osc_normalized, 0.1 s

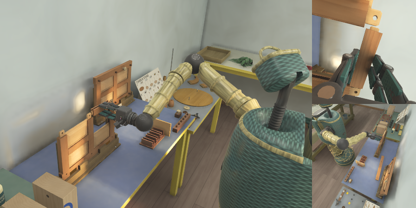R 825 35 300, 100 -1 -1, 1 -6 100, 32. Base. Camera 88 1049 995, 36 -81 -46, -89 -45 8

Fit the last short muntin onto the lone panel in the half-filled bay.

[0.000, 0.001, -0.013, -0.012, -0.005, 0.000, 0.66, 0.000, 0.000, 0.000]
